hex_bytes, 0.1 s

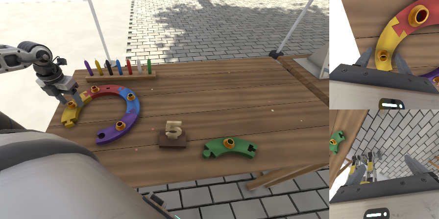R 439 170 -32, 0 100 0, 85 0 -52, 110. L -375 421 387, 0 100 0, 98 0 -18, 66. Base. Head 31 50. Camera 456, 0 77 64, 100 0 0

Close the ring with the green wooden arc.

8008008008008008000007FE87573F800802839595800800800800800
